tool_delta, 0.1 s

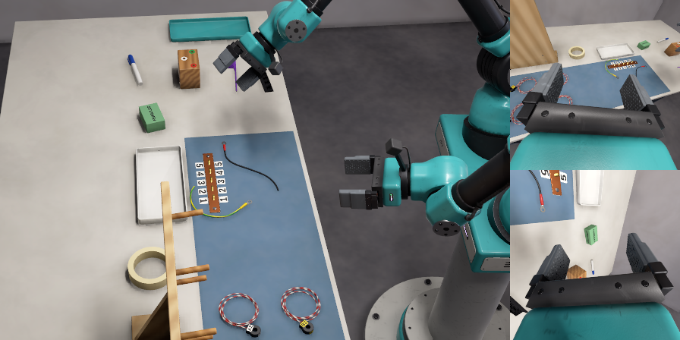R -13 1135 1440, -70 63 -35, -53 -78 -33, 94. L 227 1064 1020, -96 21 17, 19 11 97, 94. Camera 2131, 3 71 70, 100 -4 0

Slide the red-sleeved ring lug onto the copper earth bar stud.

R508496515508507470500 L500500500
